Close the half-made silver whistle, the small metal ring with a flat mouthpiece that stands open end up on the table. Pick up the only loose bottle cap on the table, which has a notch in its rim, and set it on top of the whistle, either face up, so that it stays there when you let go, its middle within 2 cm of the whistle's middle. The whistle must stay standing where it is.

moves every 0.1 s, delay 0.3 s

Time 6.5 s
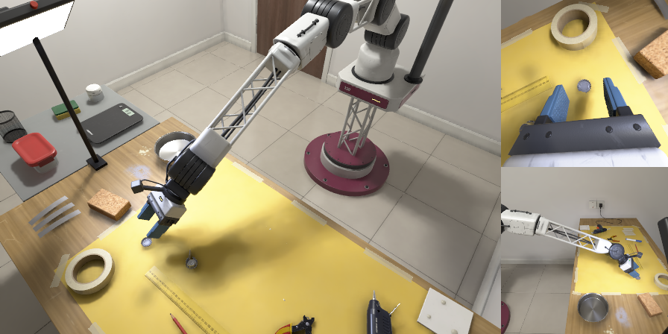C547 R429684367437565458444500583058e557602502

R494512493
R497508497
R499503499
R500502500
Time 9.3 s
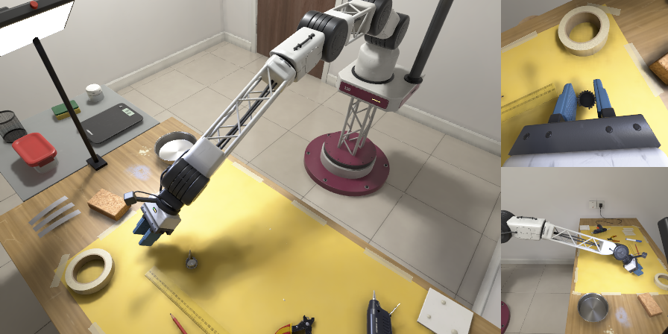C547 R426686360438565456442500582030e554612498

R534500479500496499500
R526502484
R519501488500499500500
R513501492
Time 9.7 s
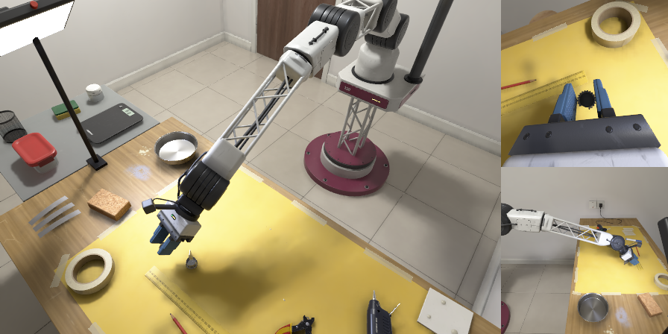C547 R443681349441565452437500577030e561606494

R506500496
R503499498
R501499499
hold
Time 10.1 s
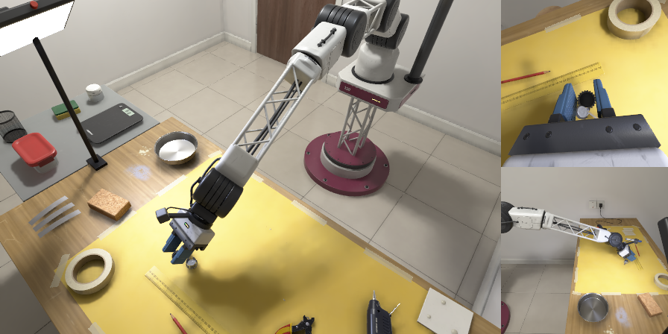C547 R450682345442566451436500576030e566605492

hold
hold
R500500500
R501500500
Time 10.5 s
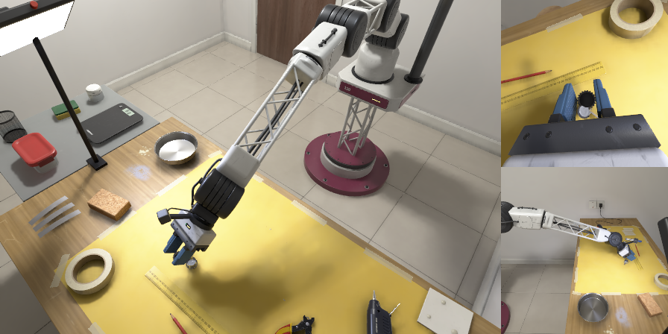C547 R451682344442566451436500576030e566605491

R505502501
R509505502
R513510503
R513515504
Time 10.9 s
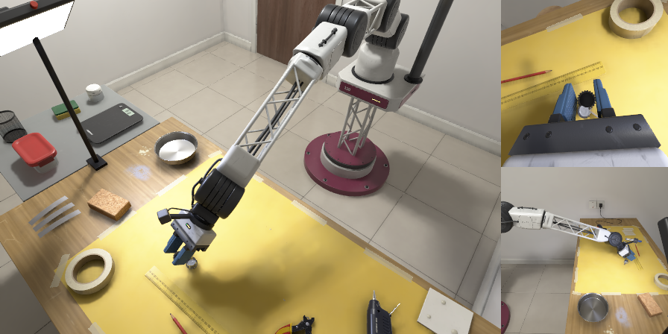C547 R451682344442566451436500576030e566605491

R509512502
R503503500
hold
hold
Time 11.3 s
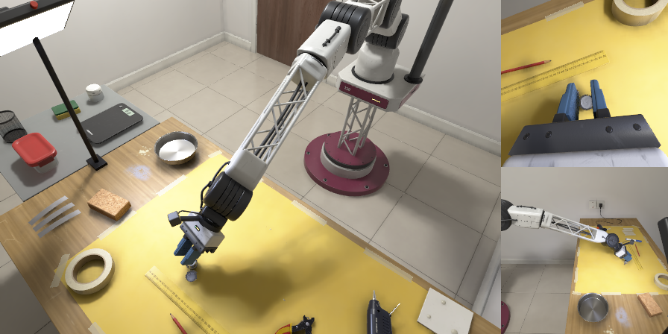C547 R456686346442566451436500576022e568603492

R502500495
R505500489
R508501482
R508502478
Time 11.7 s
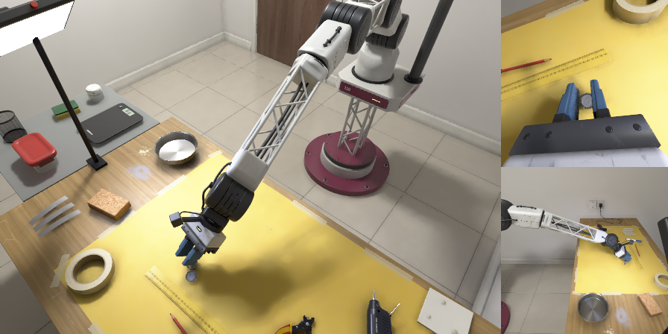C547 R457687345442566451436500576022e569603492

R508507479
R506509483
R504512490
R502512496
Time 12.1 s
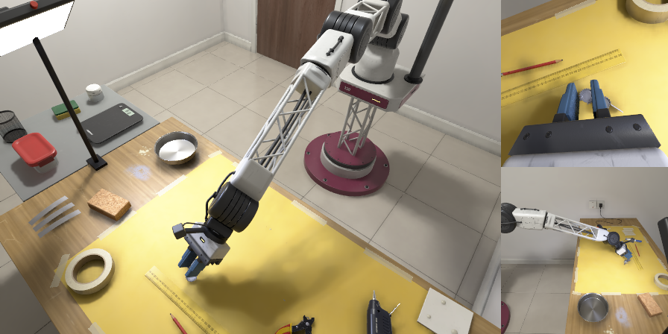C547 R459687337442566452436500576022e570608488

R501509499
R501507498
R503504497
R505502495
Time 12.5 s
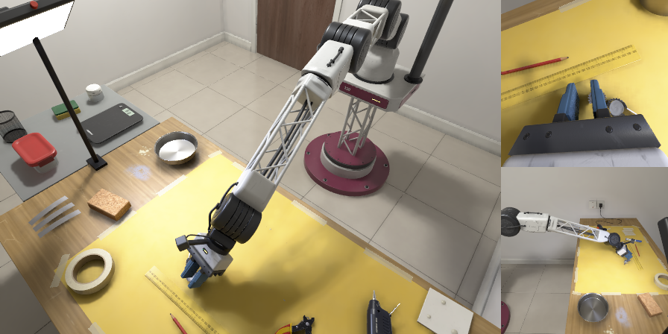C547 R461692333442566452436500576022e570615485

R508500491
R510501488
R511500487
R510499488
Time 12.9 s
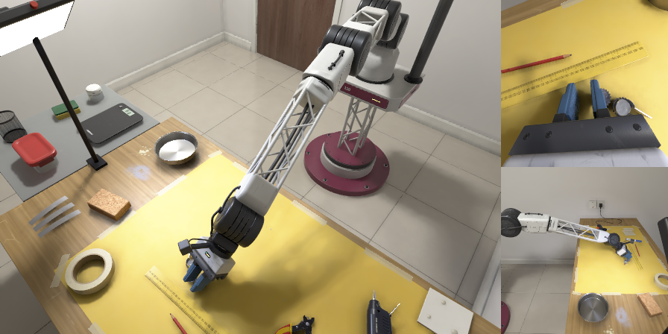C547 R463693332442566451436500576022e571617484

R508500491
R505499494500500500508
R502496498
R500494501500500500524
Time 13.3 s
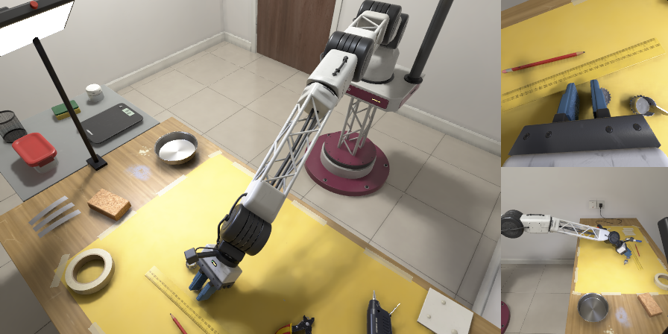C547 R467694326442566452436500576022e573620481

R496493505
R494495507
R493497508
R494501508
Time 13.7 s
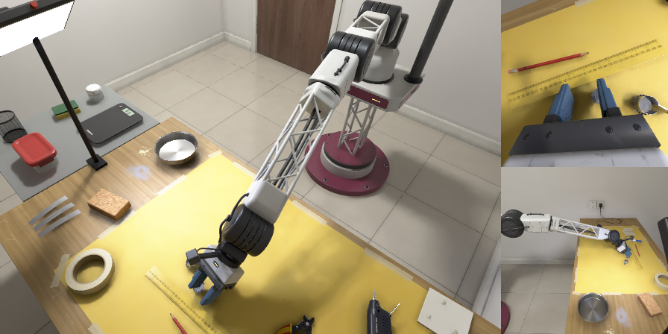C547 R468692326442566452436500576046e574620480

R495502506
R497501503
hold
R499500501
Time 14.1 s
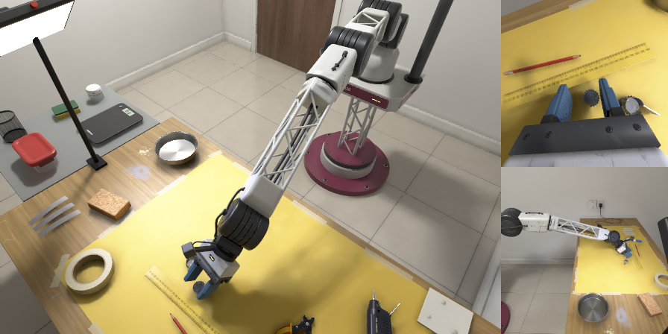C547 R465691329442566451436500576046e573617482

hold
hold
R499501500500503500500
R497502501499505500500
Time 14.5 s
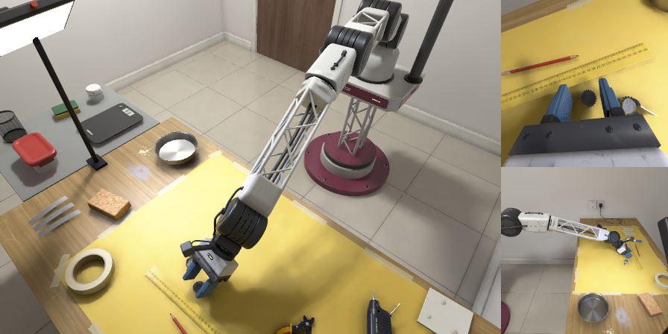C547 R464691330442566452436500576046e572617483

R498504501
R498505500
R499505500
R500504500
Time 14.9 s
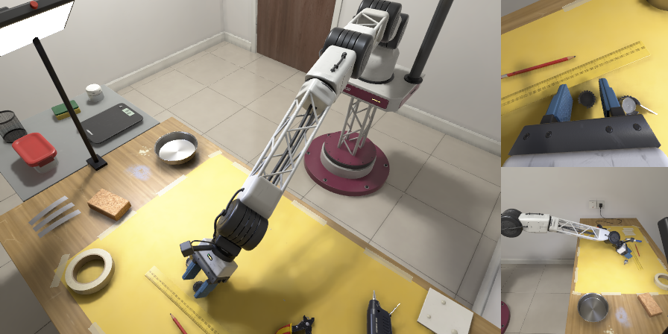C547 R464692330441566453439500579046e572618482

hold
hold
R500500500501500500476
hold
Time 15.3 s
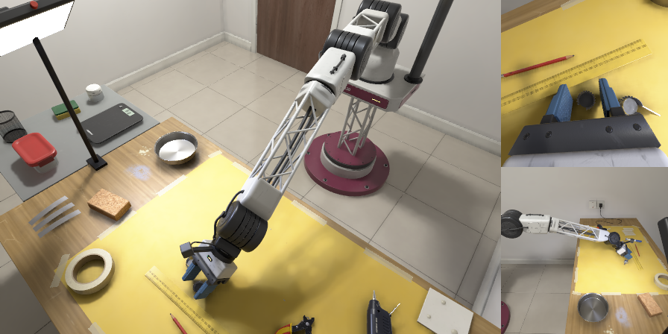C547 R463694330440565454439501579046e572619482

hold
hold
hold
hold
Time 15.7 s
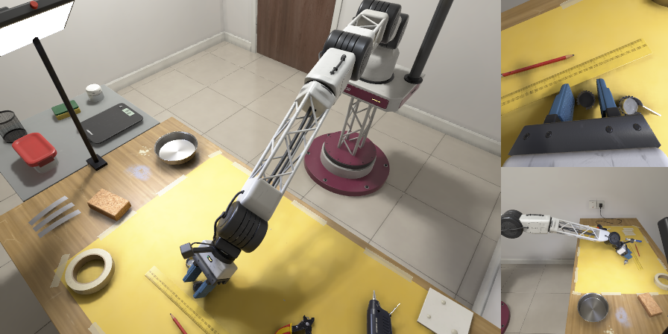C547 R463694330440566454439500579032e572620482

hold
R500495500
R500490501
R499482501499499500500
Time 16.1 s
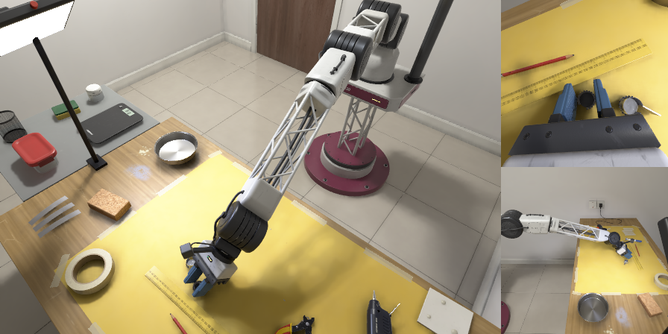C547 R463694330440566454439500579030e572620482

R499478502500498500500
R500476505500497500500
R500481508500497500500
R499490509
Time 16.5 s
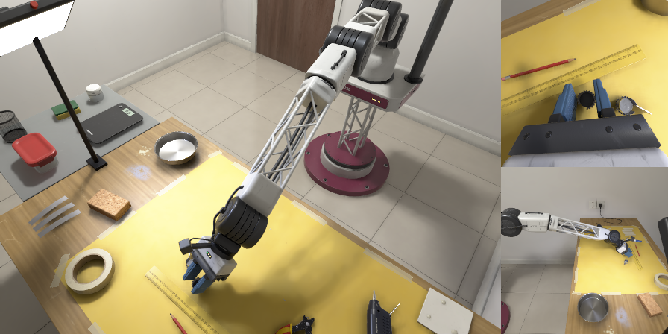C547 R463688331441565453438500579030e572617483

R499496509
R499500506
hold
R500502501
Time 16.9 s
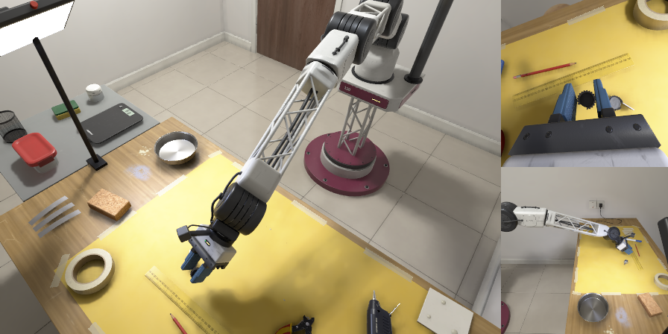C547 R463682333442565451436500577030e572608485

hold
R500500500
hold
R499500501
